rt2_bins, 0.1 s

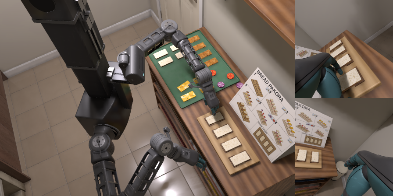R 452 -252 1135, 0 0 -100, 100 0 0, 96, tips 15 -12 123, 21 106 124, 4 106 125, -13 107 122. L 504 163 882, 0 0 -100, -59 81 0, 40, tips 15 -9 118, 15 -84 119, 6 -44 74, -10 -41 66. Base. Camera 541 -691 2404, -23 49 -84, 97 21 -14

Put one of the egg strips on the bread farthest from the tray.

0 128 128 128 128 128 128 0 128 128 128 128 128 128 128 128 128 128 128 128 115 139 130 128 128 128 156 128 126 127 128 129 128 128 128 127 128 128 128 128 128 128
